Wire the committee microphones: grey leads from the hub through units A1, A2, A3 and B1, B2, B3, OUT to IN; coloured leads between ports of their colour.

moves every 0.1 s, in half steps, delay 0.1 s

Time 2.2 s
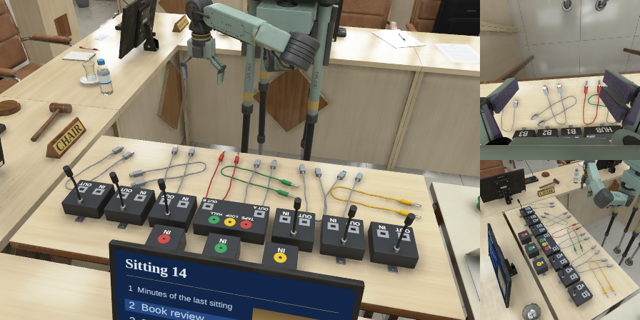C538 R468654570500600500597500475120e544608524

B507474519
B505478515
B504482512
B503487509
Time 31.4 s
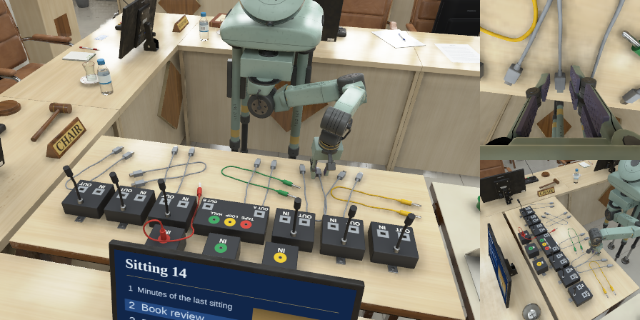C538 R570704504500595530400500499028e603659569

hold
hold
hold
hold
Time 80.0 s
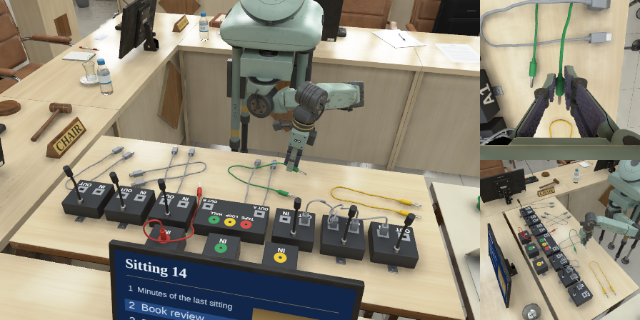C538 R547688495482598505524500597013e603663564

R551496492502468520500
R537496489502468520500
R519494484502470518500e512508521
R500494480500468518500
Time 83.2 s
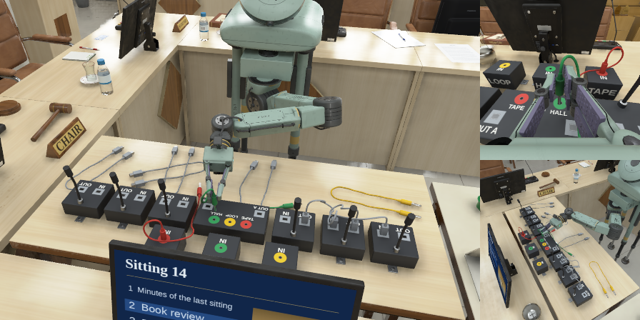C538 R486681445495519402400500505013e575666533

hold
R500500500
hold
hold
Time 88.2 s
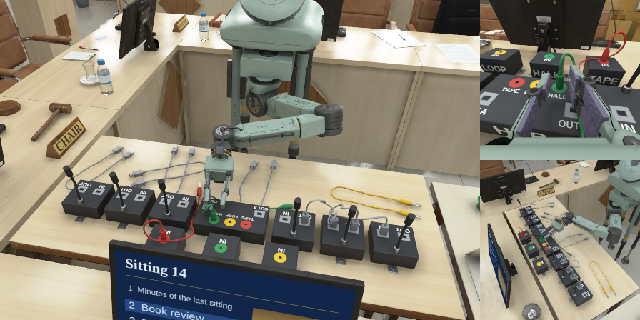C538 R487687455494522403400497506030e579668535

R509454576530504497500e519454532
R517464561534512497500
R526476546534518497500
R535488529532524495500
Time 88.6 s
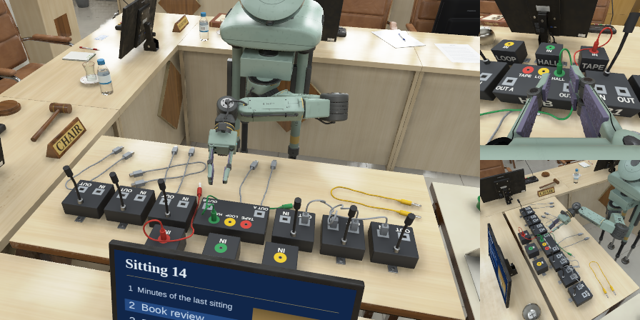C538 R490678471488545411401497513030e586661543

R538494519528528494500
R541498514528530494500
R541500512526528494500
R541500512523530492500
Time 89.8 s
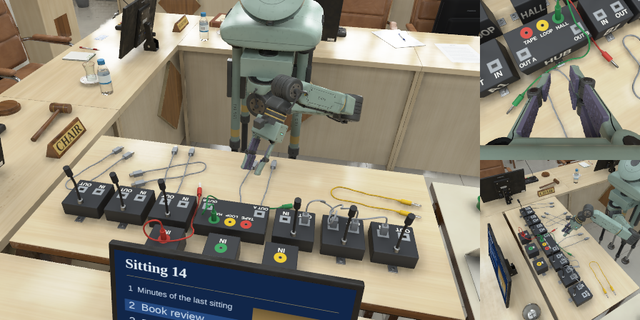C538 R516678477463585463427498568030e597670551

R539506491516528481500
R539506487514528479500
R537506485514528479500
R538508481514530477500
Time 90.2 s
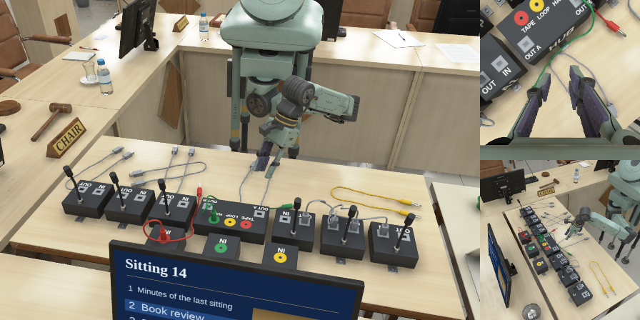C538 R524679474470593481443498582030e591666546

R538508479512530477500e464470477
R538508479510528477500e467462487
R538506479508528475500
R536504479506526477500
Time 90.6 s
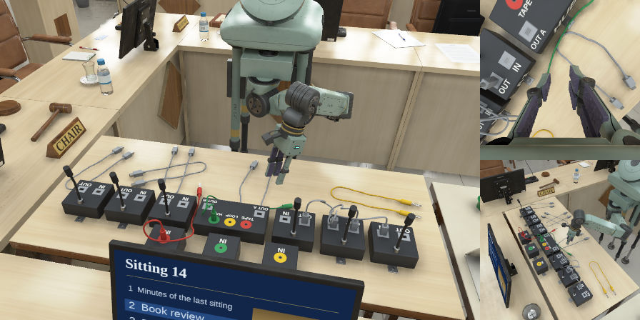C538 R533681470483598495462498592030e584660542

R532506481504524480500
R527506486503518484500
R517504488503512488500
R509500493501506492500
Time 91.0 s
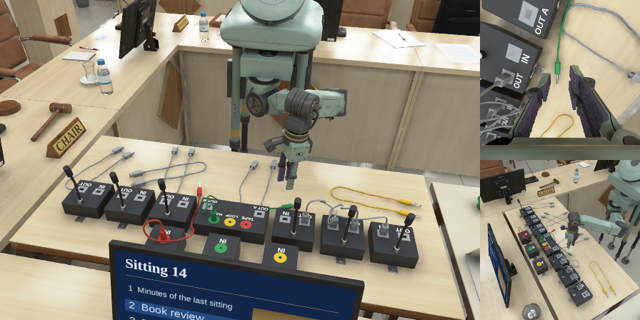C538 R539682466497600501478499598030e579658539

R502500498
hold
hold
R494516499501500494500
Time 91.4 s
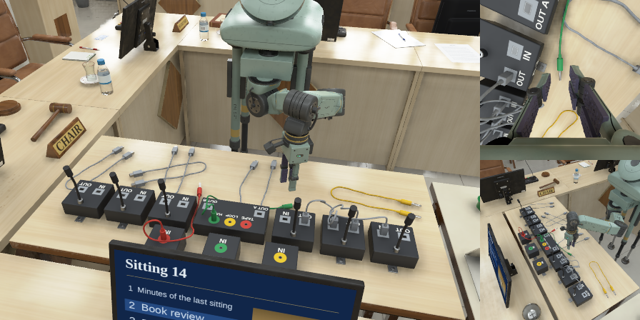C538 R540682466499600501479499598030e578657539

R490536499503500488500
R486554499503500484500
R486566499502498482500
R488568499503498484500
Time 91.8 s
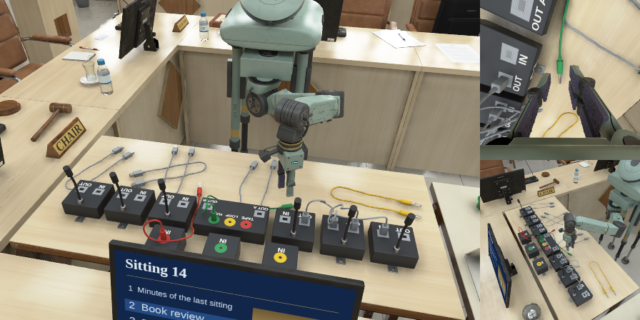C538 R537693466510599503478500598030e577660537

R492564499503500488500e497510494
R498548500501500494500e500494502
R500532502502500498471e503494506
R502518502
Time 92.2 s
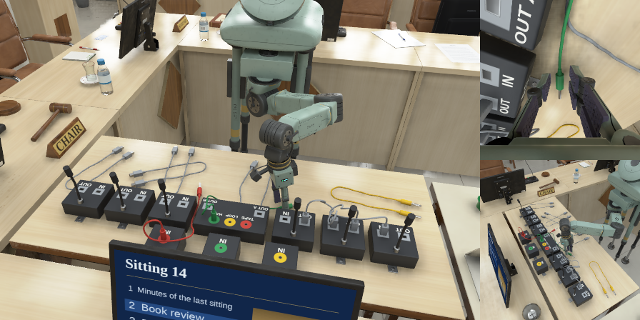C538 R536704466516599504478499598030e577660536

R502510500500500500500
hold
hold
hold
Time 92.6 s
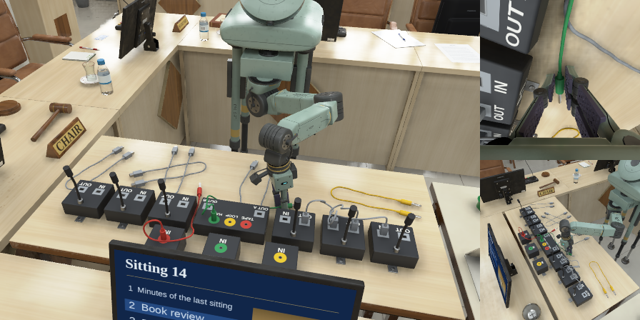C538 R536704466516599505478499598015e577661536

hold
hold
R500488498499496506500
R500470498495494512500
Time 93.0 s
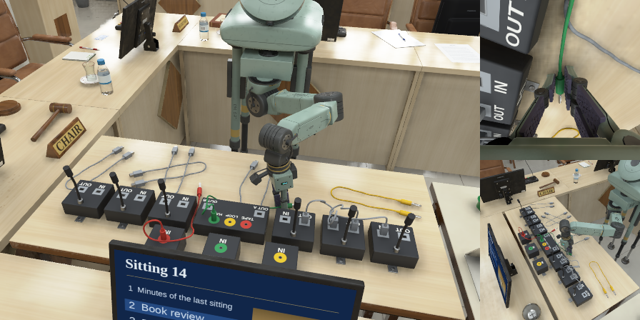C538 R536704466515599505477499597014e577661536

R498448498494490521500
R496436498492486525500
R494440499492482529500
R490452499490480527500
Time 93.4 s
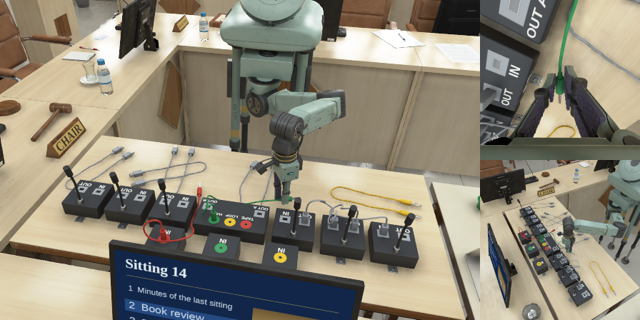C538 R535692465497600500468500595014e580659540

R486468497490476527500
R482480498490474523500
R480486496488472523500
R480488496488472521500
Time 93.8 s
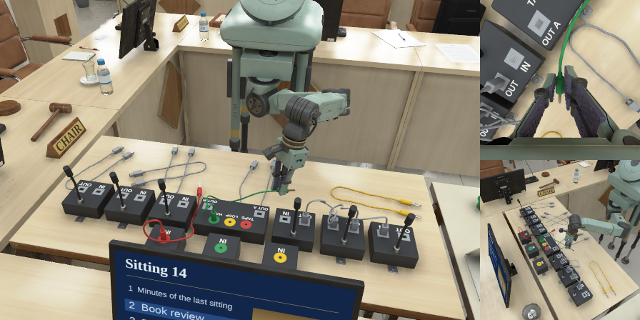C538 R532686465481597489450500587014e586660544

R482490498488472521500
R482490498486472519500
R482490496484472519500
R480488496484474519500
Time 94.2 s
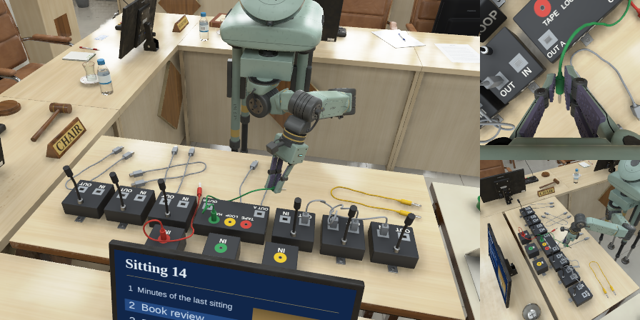C538 R528684464472593476435500576014e592662550

R482490496481472518500
R482490496481472516500
R483488493481474516500
R483488493481472514500
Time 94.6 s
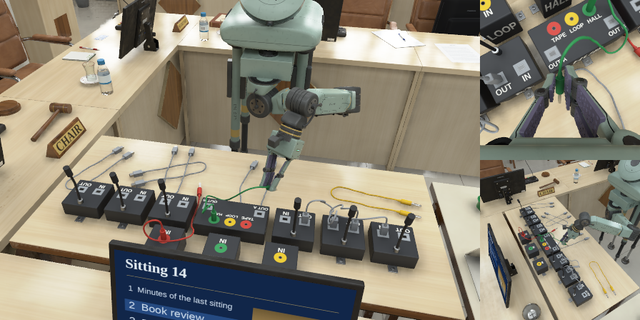C538 R524682463467583455419500559014e597663556

R483490493479472514500
R481490494477472512500
R481490494477472510500
R483490493479472510500
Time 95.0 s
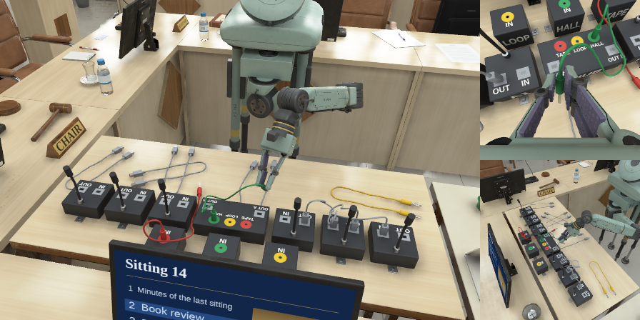C538 R520680461471573438410500543014e600660561

R483490493479474508500e502498504
R483490493477472508500e499512490
R483490493476472506500e493504485
R483488493476472504500e488504477
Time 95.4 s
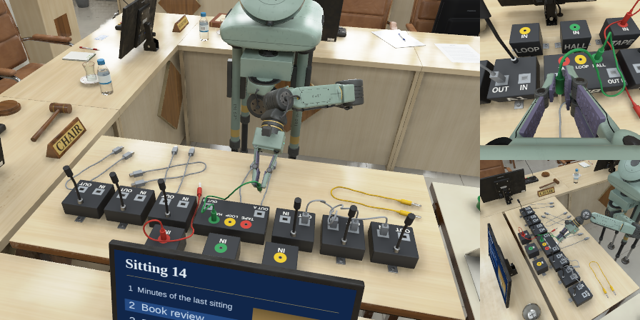C538 R516677460483558420402500521014e599660560

R483488493476472504500e483512465
R485492491476472502500e477504464
R485490491474472500500e469490465
R483488491474472500500e462496455
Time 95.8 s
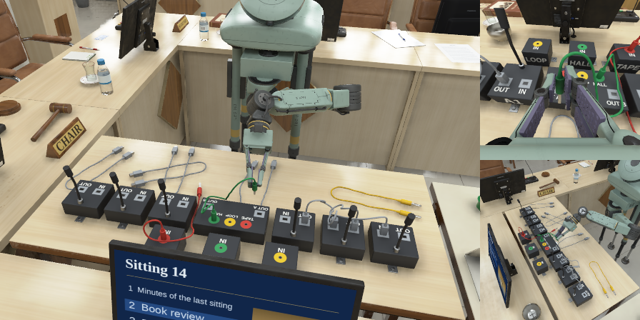C538 R513675458500542409400501500014e594660552

R481488484474474498500e455510444
R473490472474478498500e449510442
R465492445476494498500e458510453
R459492421478512498500e471520464
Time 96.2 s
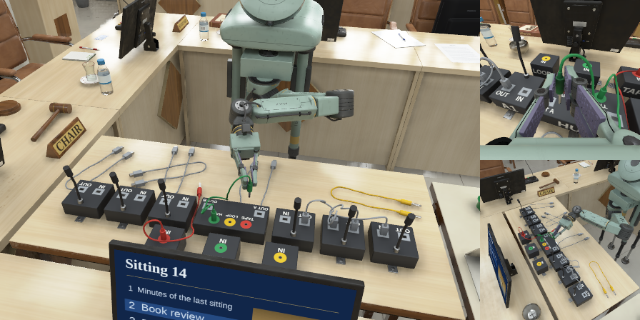C538 R507673451513524404401500487014e584662541

R460498413486526499500e492530481
R467504417494536501500e507534493
R471502422498538500500
R473506426500538500500
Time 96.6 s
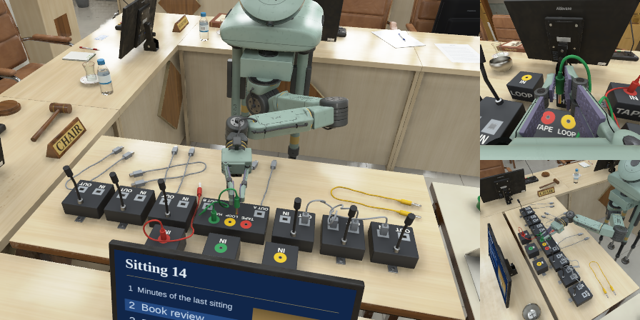C538 R500673435495518402400500505014e583668538

R473512426500536500500
R476516432500530500500e491520487
R479520444500522500500e487516485
R487520461500514502500e487512487
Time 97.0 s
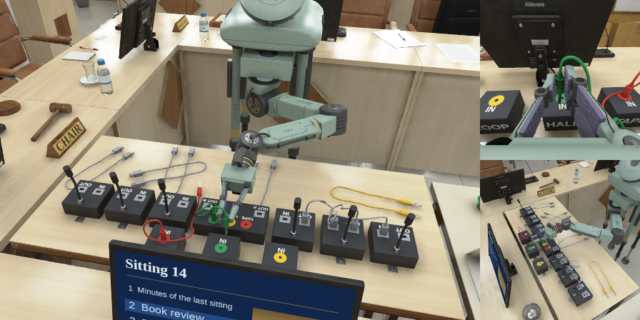C538 R494676420473518405404500527014e580673534

R494512478500508502500e495510494
hold
hold
R502500500
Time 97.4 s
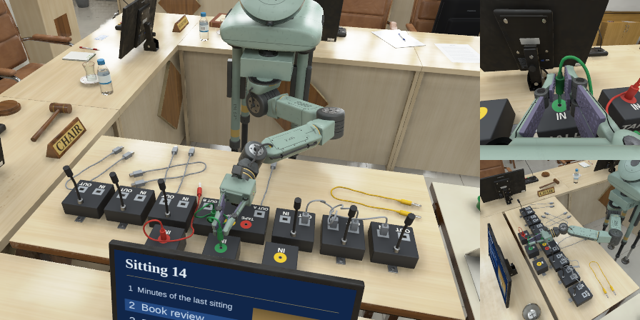C538 R493678416468518407405500532014e579674533

hold
hold
R500502500
R500504502498500502500
R500506502
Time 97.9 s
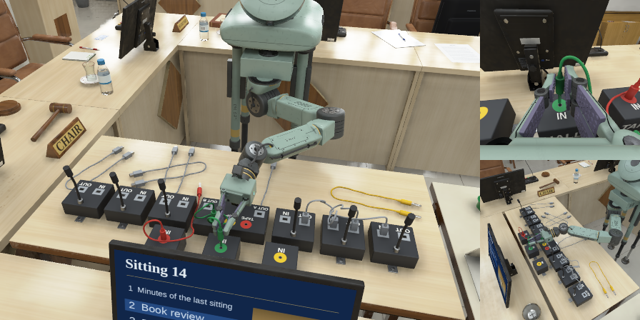C538 R493678416468517407405499532014e580675533

R502508500498500502500
R500510500
R500512500
R500512500
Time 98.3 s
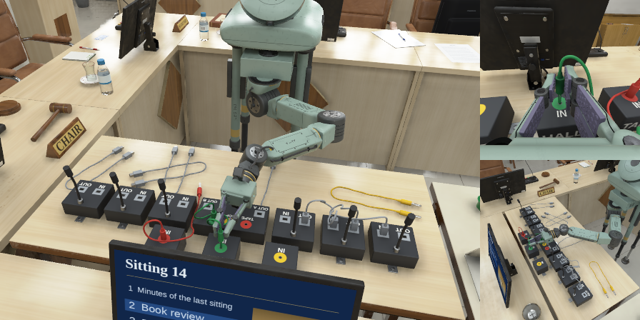C538 R493680416468516407405499532014e580678533

R500512500
R500512500
R500512500
R500512500
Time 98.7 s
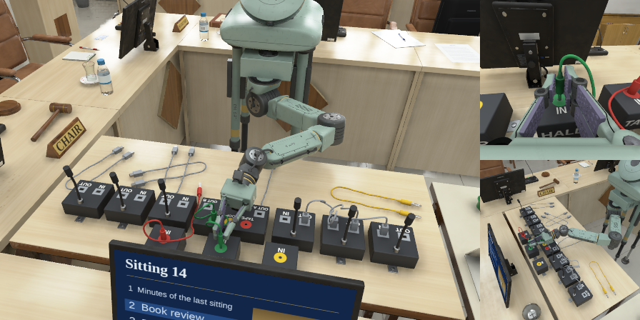C538 R493682416468516407405499532014e581680533

R500514500
R500514500
R500514500
R500516500e500498500
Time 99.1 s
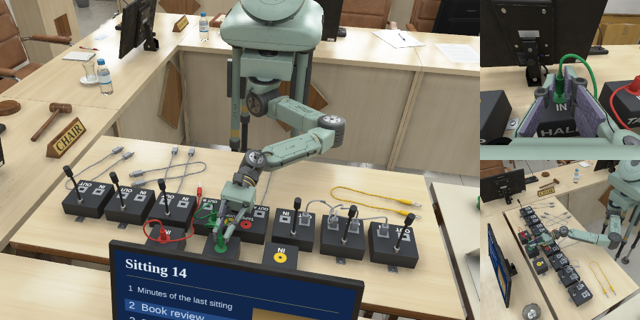C538 R493684417468516407405499532014e581683533

R500518500e500498500
R500522498504500500500
R500524498506500497500
R500522498506500497500
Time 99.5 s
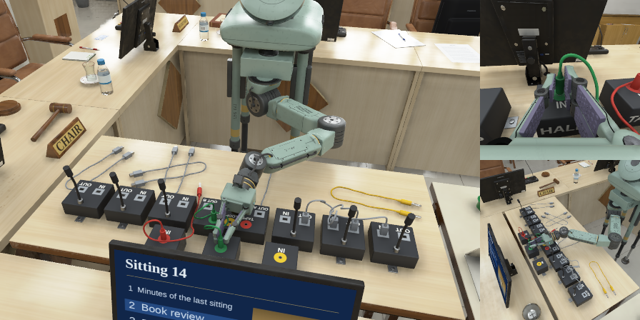C538 R493686416468516407405499532014e581683533

R500522498506500497500
R500522498508500499500
R500524498
R500530498508500497500
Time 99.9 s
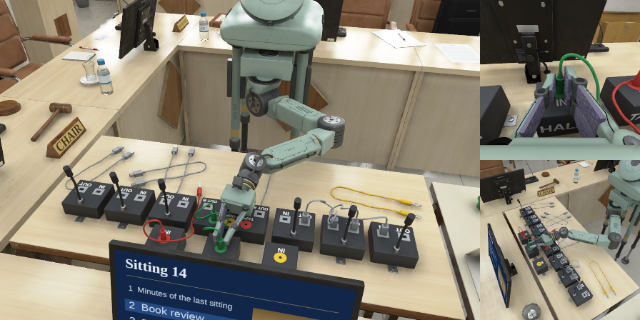C538 R493687416468517407405499532014e581683532

R500534498
R500540498510500497500
R500544498512500497500
R500506496500500500500
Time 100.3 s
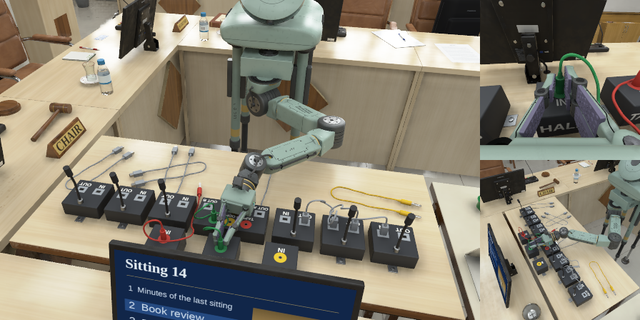C538 R493687416468517407405499533014e581683532

hold
hold
hold
hold
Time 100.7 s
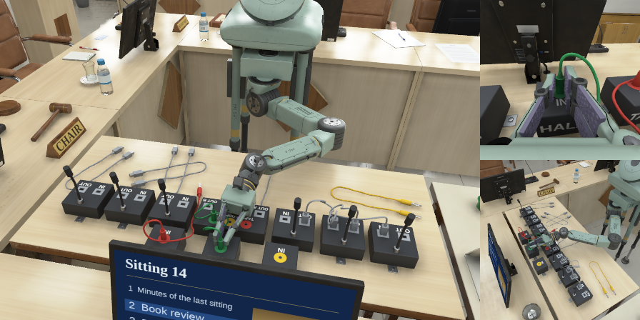C538 R493687416468516407405499533014e581684533

hold
R500506496
R500508496
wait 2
R500502496
R500496496502500500515
hold
R500498498
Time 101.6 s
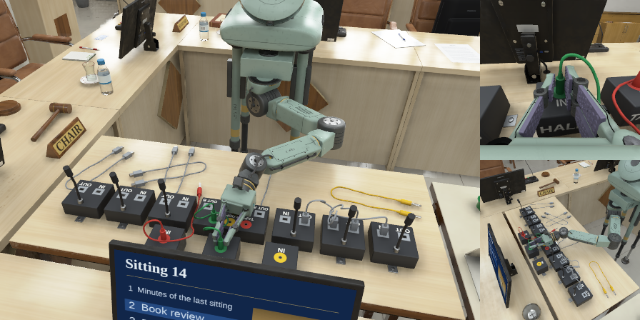C538 R493687416468517407405498533022e581683532

hold
R500502504
R506496520e513488511
R513488539502500498500
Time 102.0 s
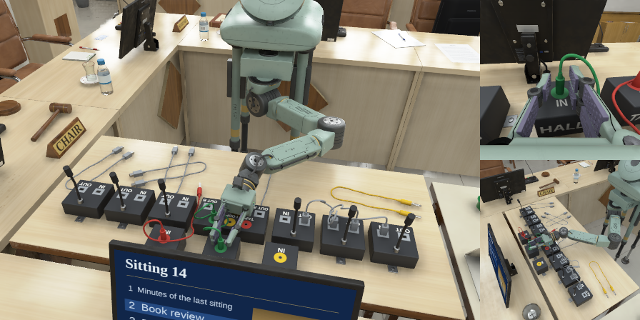C538 R493687418468517407405499533029e582682533

R521478558506500497500
R524474572510500497500
R529466582514500495500e539426557
R530460588519500492500e534402569
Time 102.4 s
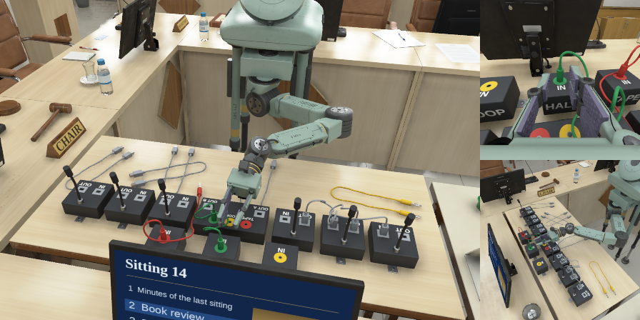C538 R499681432468524408405499532029e590672543

R532458590523500492500e530414572
R534458591527500492500e531456560
R540460593527498492500e531476556
R546466592527498492500e528488550
